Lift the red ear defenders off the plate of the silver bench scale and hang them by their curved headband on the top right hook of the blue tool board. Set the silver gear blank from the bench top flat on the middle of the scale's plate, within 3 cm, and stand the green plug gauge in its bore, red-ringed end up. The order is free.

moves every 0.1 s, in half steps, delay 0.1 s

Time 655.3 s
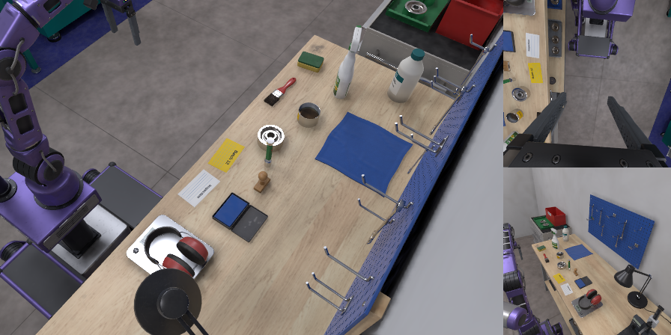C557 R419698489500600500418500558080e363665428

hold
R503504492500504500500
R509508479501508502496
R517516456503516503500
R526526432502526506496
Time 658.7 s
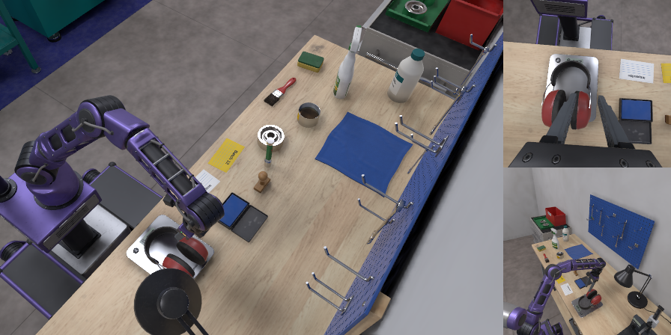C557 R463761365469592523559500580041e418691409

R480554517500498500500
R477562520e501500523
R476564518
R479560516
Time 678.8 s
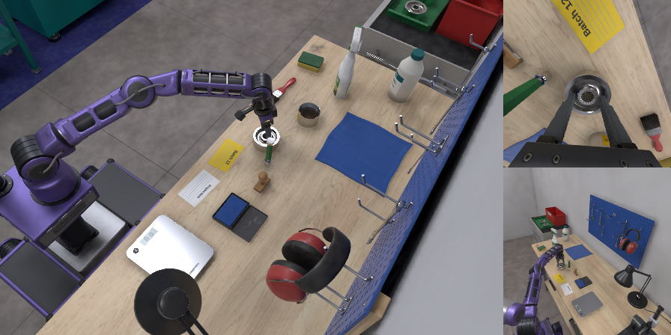C557 R525783465513599504472500596046e430718455

R500510500
R500506500
hold
hold
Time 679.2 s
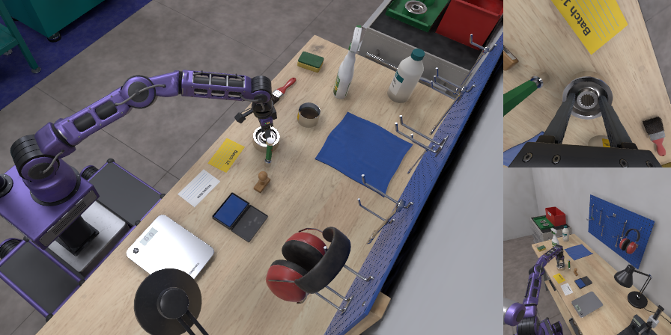C557 R525786465513599504472500596046e429719455

R500502500500500500460
R500502500500500500460
R500502500500500500460
R500502500500500500490
R500502500500500500490
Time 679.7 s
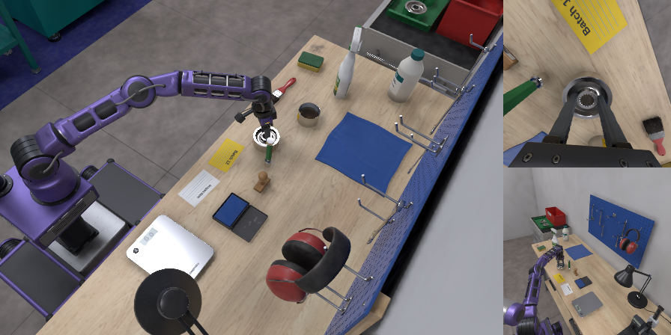C557 R525786465513599504472500596038e429718456

R500502500500500500490
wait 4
R500500500
R499496498
R496490498
R492482494e491488508
R481470487e481474514
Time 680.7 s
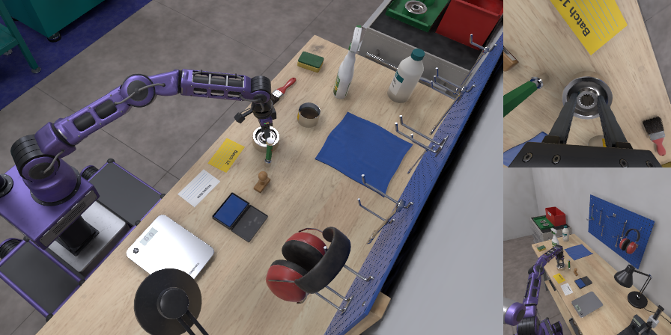C557 R525786465513599504472500596038e429718456

R470458478500504500500
R454444463500508497500
R444448445500512497500
R432456432500516500500
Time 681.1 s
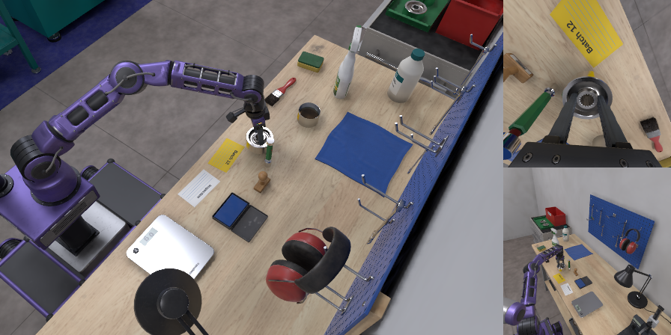C557 R517779459514599503476500597038e422709460

R430464420498520501500e447436509
R431468414500520500500
R432472410500522500500
R433476408500522500500
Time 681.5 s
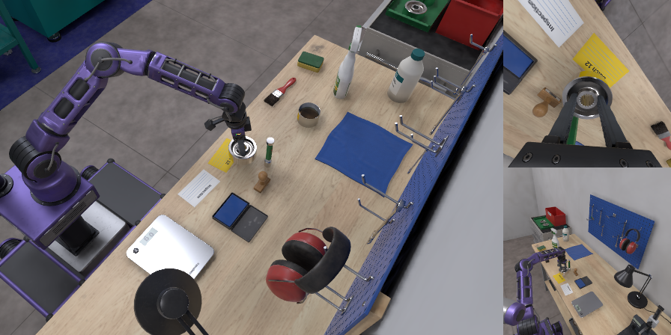C557 R502774442514599502491500600038e411694462

R435478408498522501500
R437480406500522500500e471464485
R437482404500522500500e474468483
R437484404500522500500
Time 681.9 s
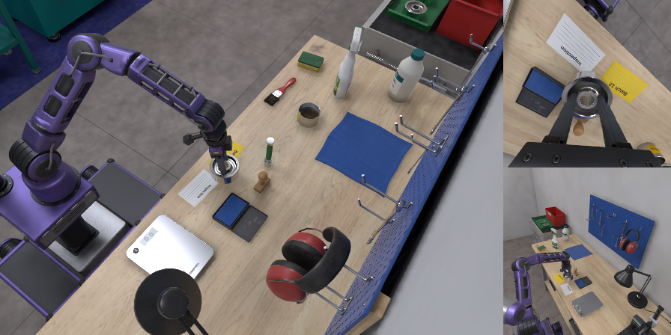C557 R488771422514599500507499600038e403684458

R439486402497522500500
R440490401498522501500
R441490402500522500500e496480471
R444492400500522500500e502486472
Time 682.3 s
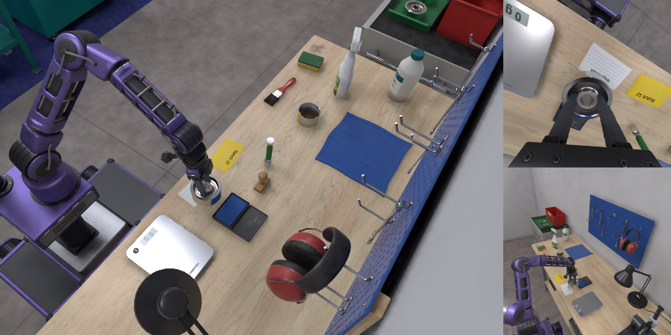C557 R474771401513599497523500597038e399678452

R444496400499522498500
R446500398499522498500
R449502402500520500500
R456506403500520500500e527504461
